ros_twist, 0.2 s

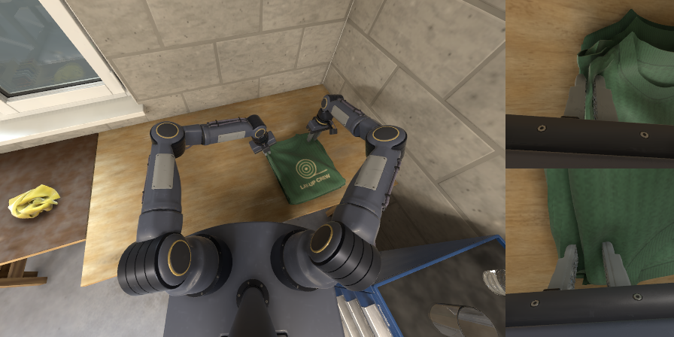R 622 -335 820, -4 11 -99, -33 94 11, 28. L 545 -96 825, 10 -27 -96, 32 -90 29, 8. Base. Head -2 61. Camera 40 -4 1578, 48 -2 -88, -4 -100 0

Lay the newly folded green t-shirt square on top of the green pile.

right_twist: {linear: {x: 0.003, y: 0.006, z: -0.004}, angular: {x: 0.15, y: 0.06, z: 0.00}}
right_gripper: {position: 0.025}
left_twist: {linear: {x: 0.000, y: 0.000, z: 0.000}, angular: {x: 0.00, y: 0.00, z: 0.00}}
left_gripper: {position: 0.008}
cmd_vel: {linear: {x: 0.000, y: 0.000}, angular: {z: 0.00}}
head: {pan: 0.00, tilt: 0.00}
